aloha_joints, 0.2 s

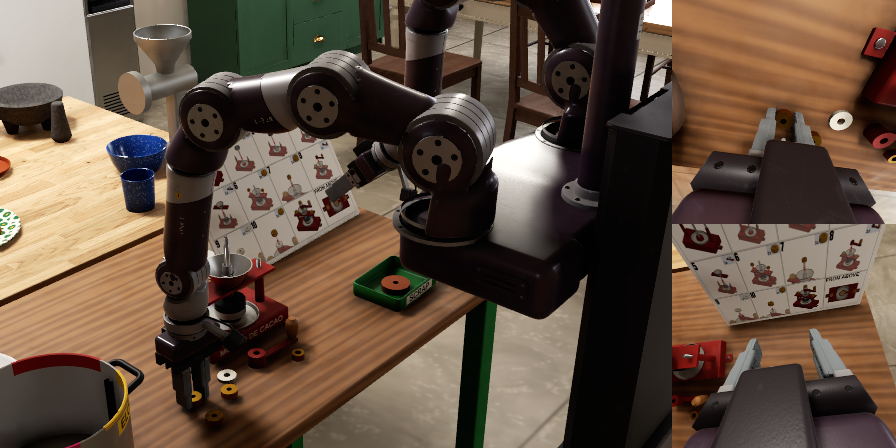R joints -3 32 54 92 0 -44 0, 508 -167 1047, 71 3 -70, 4 -100 0, 70. L joints 20 73 20 78 -1 9 -20, 425 322 880, 0 0 -100, -1 -100 0, 25. Torso joints 939. Base. Camera -499 1088 1786, 57 -69 -45, -77 -64 0
[0.349, 1.279, 0.341, 1.362, -0.021, 0.157, -0.342, 0.27, -0.050, 0.554, 0.950, 1.606, 0.007, -0.766, 0.006, 0.74, 0.939, 0.000, 0.000, 0.000]

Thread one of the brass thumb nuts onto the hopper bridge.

[0.344, 1.223, 0.349, 1.404, -0.020, 0.165, -0.212, 0.15, -0.050, 0.554, 0.951, 1.607, 0.006, -0.767, 0.006, 0.74, 0.939, 0.000, 0.000, 0.000]
